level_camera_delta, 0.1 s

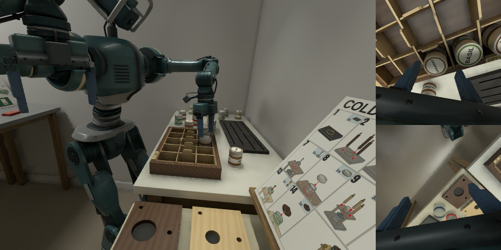R -260 85 361, -1 100 0, 65 0 76, 110. L 89 249 675, 10 99 -8, 63 0 78, 66. Base. Camera 347, 2 32 95, 100 -5 0

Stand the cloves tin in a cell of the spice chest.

R500500501 L505483540501501501500 B500500500
